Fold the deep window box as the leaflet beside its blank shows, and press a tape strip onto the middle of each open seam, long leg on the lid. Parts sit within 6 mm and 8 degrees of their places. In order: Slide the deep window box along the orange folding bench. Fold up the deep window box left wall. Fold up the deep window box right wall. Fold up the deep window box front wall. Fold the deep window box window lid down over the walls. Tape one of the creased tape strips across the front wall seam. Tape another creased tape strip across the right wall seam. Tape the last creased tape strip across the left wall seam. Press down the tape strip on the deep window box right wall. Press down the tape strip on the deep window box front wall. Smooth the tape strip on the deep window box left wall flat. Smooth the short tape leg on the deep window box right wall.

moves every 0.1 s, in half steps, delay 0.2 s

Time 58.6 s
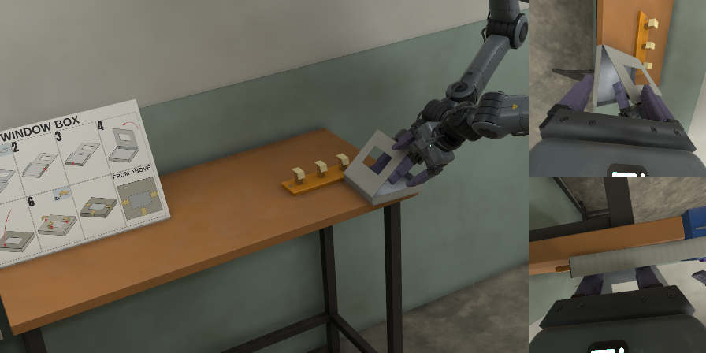C527 R555724678426551457550500413054e654662761 L565706653442567546481433572086e658641568

L505506502500502500500
L513504505516482486500
L522506510531464475500
L523506512536468468500e518516507
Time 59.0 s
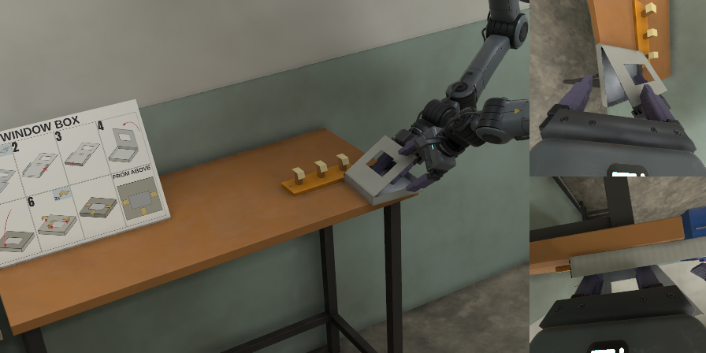C527 R555724678426551457550500413054e654662761 L567709654442567546494440580086e658640568

L514504511533480470500e504506505
L504500509524494476500e491500504
L502500510518504481500
L501498506510506489500
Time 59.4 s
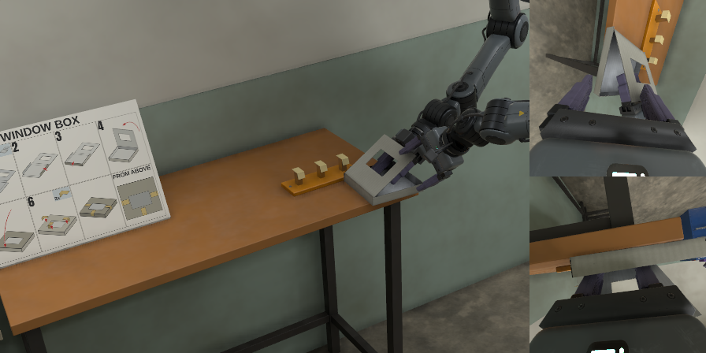C527 R555724678426551457550500413054e654662761 L570710656447567552463427557086e661644570

hold
hold
hold
L503486497499490503500
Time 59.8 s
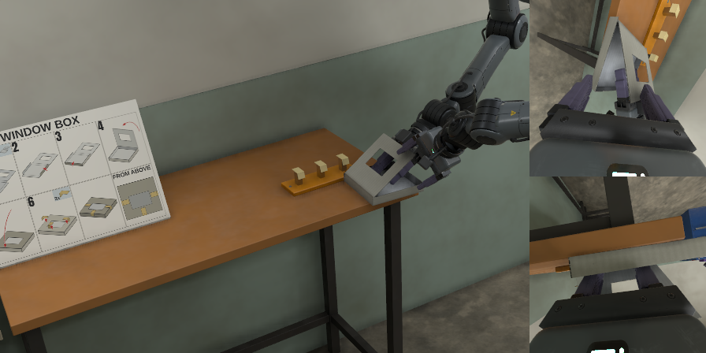C527 R555724678426551457550500413054e654662761 L570710657453567557460426554086e659643570

L504474494497482503500
L502474495494486505500
L497480497489492509500
L491490495481504517500
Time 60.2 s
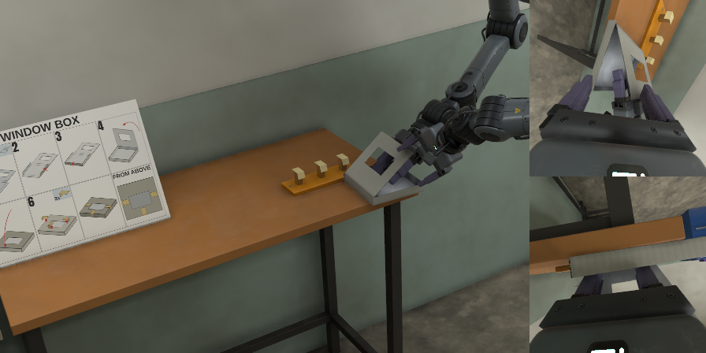C527 R555724678426551457550500413054e654662761 L570706656447567552457426551086e662644569

L492502493476516520500
L492510493476524520500
L495516494476526520500
L496518495477526517500
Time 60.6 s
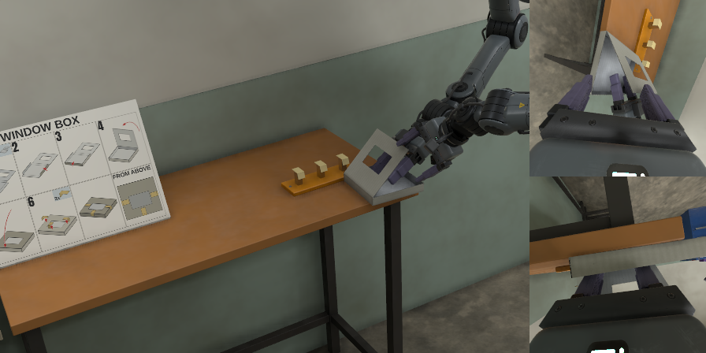C527 R555724678426551457550500413054e654662761 L569704656442567546467429562086e661643568

L498518495479524516500
L498520496479522516500
L501520497482518513500
L502512499490510507500
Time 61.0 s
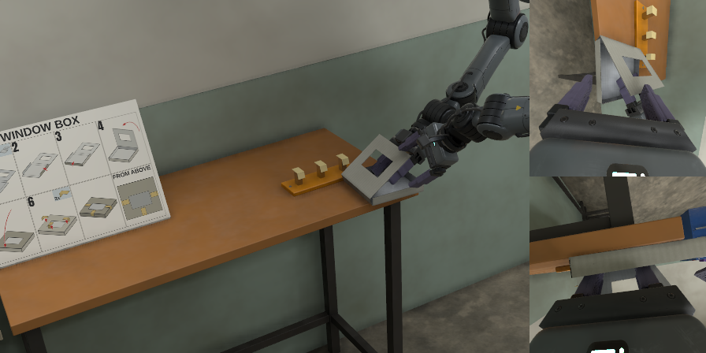C527 R555724678426551457550500413054e654662761 L567708655442567546491438578086e658640568

L502504499498500501500
L511502504516480486500
L518504507533462472500
L521504513540462467500
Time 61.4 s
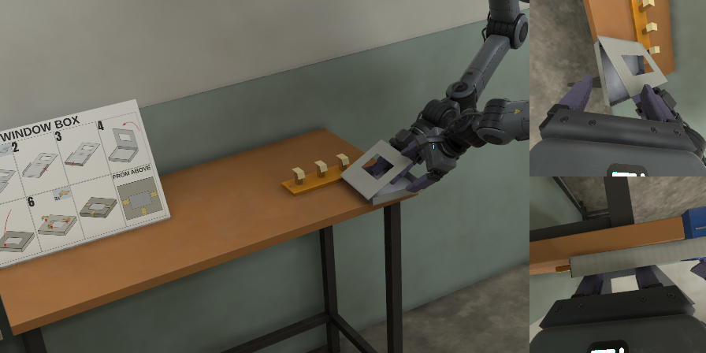C527 R555724678426551457550500413054e654662761 L568710654442567546501444583086e657640568

L515502513538474468500
L507500510531488471500
L501498506522498477500
L500498504512502488500
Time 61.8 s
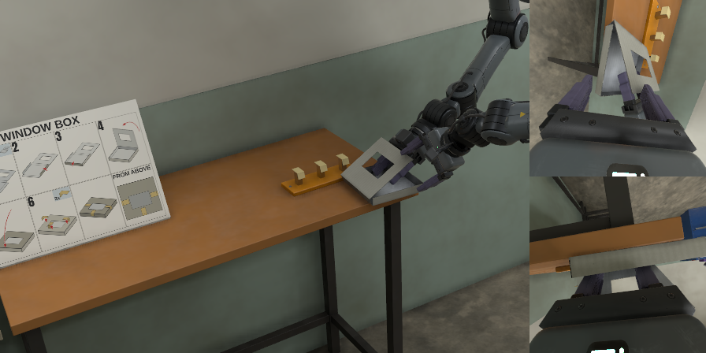C527 R555724678426551457550500413054e654662761 L571711657447567552465427559086e661645570

L501498502
L503500501
hold
R505512502503502497500
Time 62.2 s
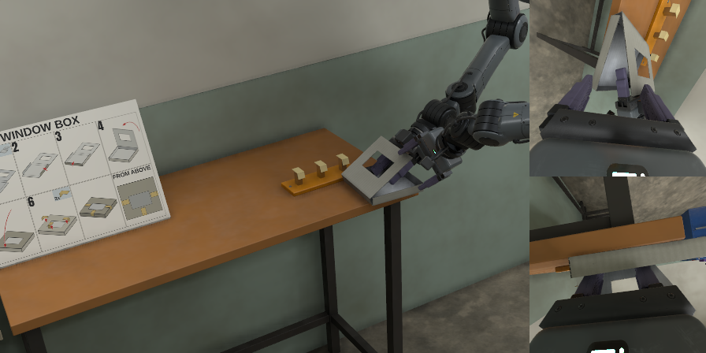C527 R555724678426551457550500413054e654662761 L571710658452567557460426553086e660644571

R505502502503510497500
R509490500503518497500
R522476505
R538468516500504500500
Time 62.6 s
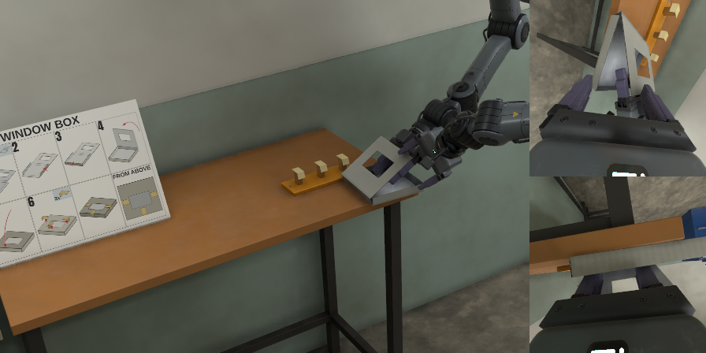C527 R555724678425552460547500412054e655663760 L571710658452567557460426553086e660644571

R552464527
R558460531 L502504504501500497500
R557458540 L508512503501498497500
R549460550501502497500 L513522505503496497500
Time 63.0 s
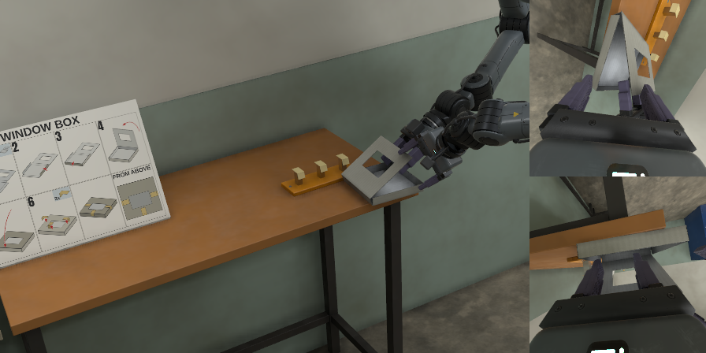C527 R563718681423553464542500409054e664659761 L571710658452567557460426553086e660644571

R529470546505502487500 L519534509
R508482533510504478500 L521542508
R493484527512506473500 L518544507e509512511
R491484528512506473500 L515544504e506512513
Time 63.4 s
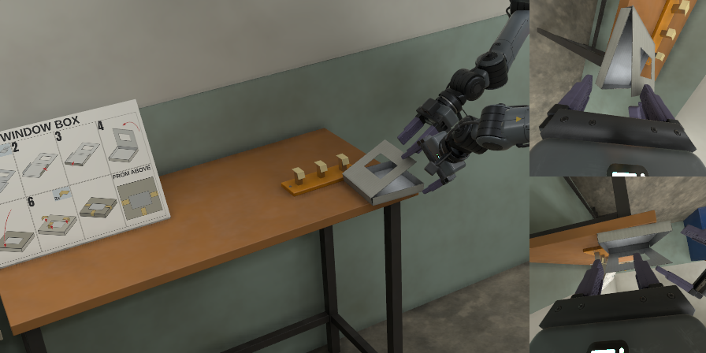C527 R574709691425557466541500409054e672649771 L574715659453567557457426552086e662646572

R492486526511504475500 L511542506e506512513
R494490520509502481500 L509536505
R495494509504502489500 L505526502
L503520501
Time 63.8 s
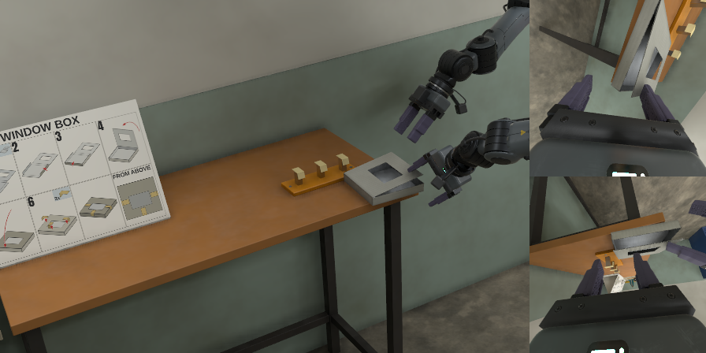C527 R572706697437573474538500407054e670650772 L577725660453567557457426552086e663649575

L502512499
hold
R500500500 L499500498
hold
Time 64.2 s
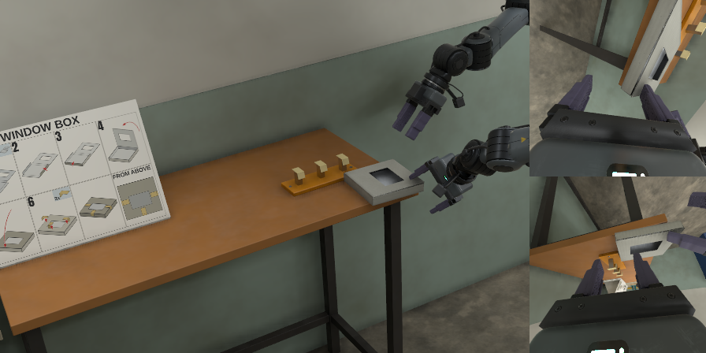C527 R572705698440577476537500407054e669651771 L578729661453567557457426552086e664651576

hold
hold
L497500499
R498502501
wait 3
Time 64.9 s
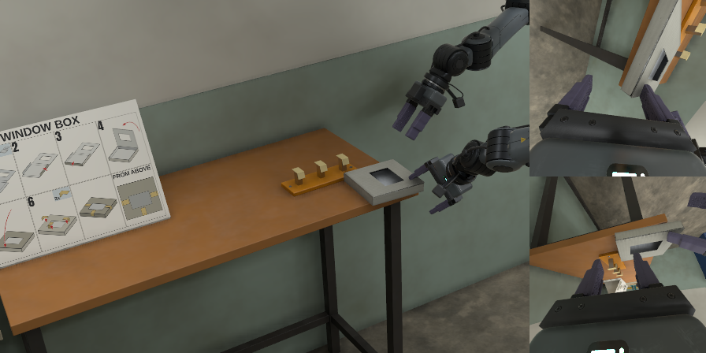C527 R571705698440577476537500407054e669651772 L578729660453567557457426552086e663650576

R485494485485518481515 L502504499
R466488469471540460500 L502508499
R448490457473558449500 L499506498
R443498447481566443500
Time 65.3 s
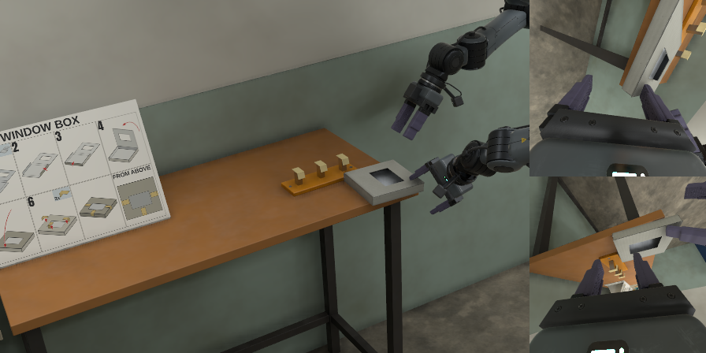C527 R569705696446581476527489404054e668652770 L578730661453567557457426551086e663651577

R445502435487568442500
R441502437492570442500
R443504440499570448500
R450510437504570450500
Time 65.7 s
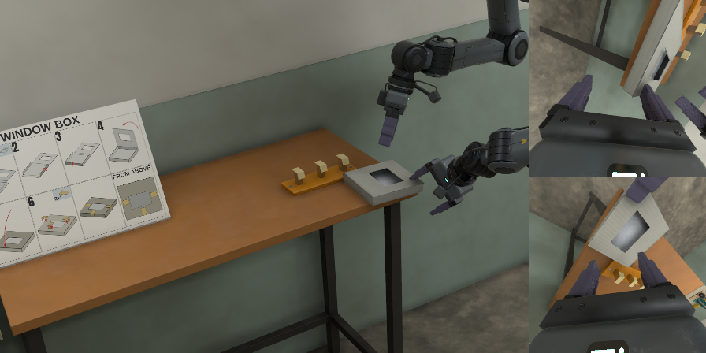C527 R557704684473595484470476408069e649668745 L578730660452567557458425551086e664651577

R458530446509570457500
R466548454512568464500
R477554464518558477500
R487550475520546491500
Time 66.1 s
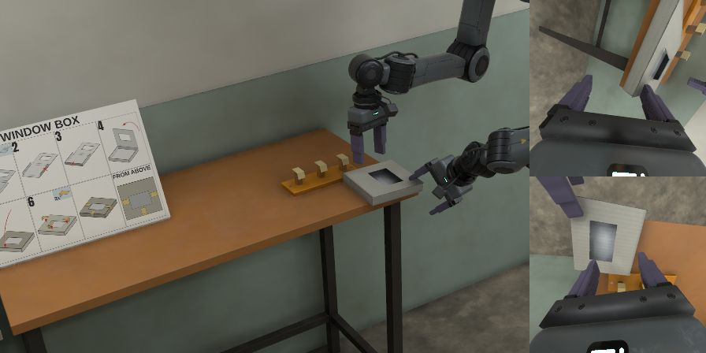C527 R546709671503600494422499438069e618670727 L578730660452566558458425551086e664651577

R496548491514526498500
R503544501504508500500
R505540502
R505536502
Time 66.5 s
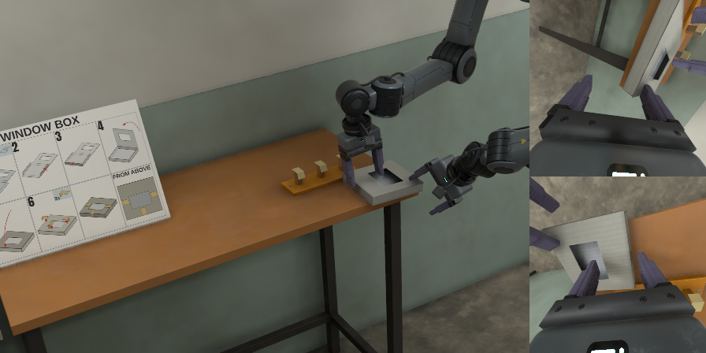C527 R544720667511599504408512463069e608667718 L578730660452567558458425551086e664651577

R504522500
hold
R500502500
hold
